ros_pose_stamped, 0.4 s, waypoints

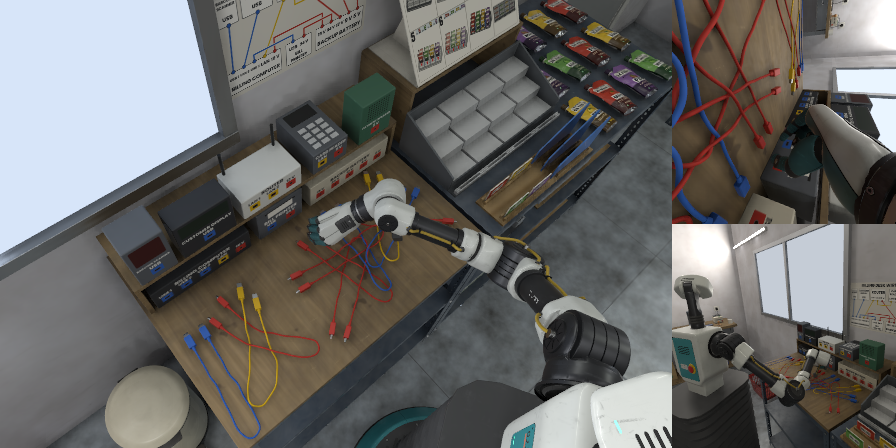R 555 -415 883, 67 -23 -71, 33 95 -1, 13, tips 15 27 125, 16 66 125, 6 43 75, -10 40 66, -21 39 60. Base. Camera 346 167 1967, 13 -49 -86, -94 -34 5
pose: {position: {x: 0.5550, y: -0.4148, z: 0.8829}, orientation: {x: 0.151, y: 0.912, z: -0.066, w: 0.376}}
gripper: {position: 0.0128}
thumb: {thumb_x: 0.0153, thumb_y: 0.0268, thumb_z: 0.1246}
index: {index_x: 0.0155, index_y: 0.0658, index_z: 0.1254}
middle: {middle_x: 0.0061, middle_y: 0.0434, middle_z: 0.0747}
ring: {ring_x: -0.0101, ring_y: 0.0399, ring_z: 0.0662}
little: {little_x: -0.0214, little_y: 0.0390, little_z: 0.0600}
base: {forward: 0.0000, left: 0.0000, turn_left: 0.000}

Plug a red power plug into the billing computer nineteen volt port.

pose: {position: {x: 0.5533, y: -0.4147, z: 0.8393}, orientation: {x: 0.147, y: 0.912, z: -0.065, w: 0.376}}
gripper: {position: 0.0130}
thumb: {thumb_x: 0.0154, thumb_y: 0.0268, thumb_z: 0.1246}
index: {index_x: 0.0155, index_y: 0.0659, index_z: 0.1247}
middle: {middle_x: 0.0061, middle_y: 0.0432, middle_z: 0.0749}
ring: {ring_x: -0.0101, ring_y: 0.0400, ring_z: 0.0668}
little: {little_x: -0.0211, little_y: 0.0390, little_z: 0.0602}
base: {forward: 0.0000, left: 0.0001, turn_left: 0.001}
